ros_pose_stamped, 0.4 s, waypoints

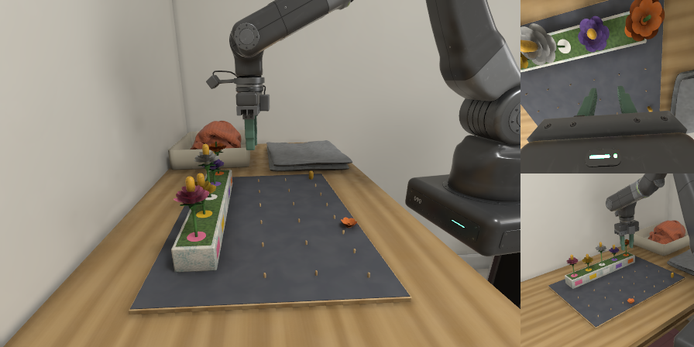R 593 -144 159, 0 -1 -100, -25 -97 0, 38. Camera 673 522 309, -14 -94 -33, -99 16 -3
pose: {position: {x: 0.5931, y: -0.1437, z: 0.1588}, orientation: {x: 0.992, y: -0.128, z: 0.002, w: 0.003}}
gripper: {position: 0.0379}

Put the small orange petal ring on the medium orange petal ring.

pose: {position: {x: 0.4944, y: -0.0384, z: 0.1181}, orientation: {x: 0.980, y: -0.200, z: -0.001, w: 0.000}}
